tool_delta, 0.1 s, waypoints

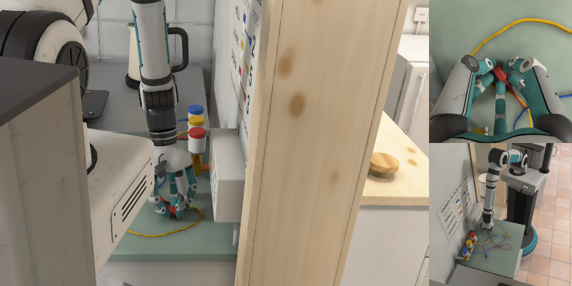R -58 606 845, 15 97 -21, -55 26 79, 29, tips 0 -25 148, 20 -7 147, 13 17 146, -12 17 146, -20 -7 147. Base. Camera 625, 3 46 89, 100 -6 0

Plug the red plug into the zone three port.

R500500501501501501499t500504498i500500500m499502501r499500501l500499500 B500500500
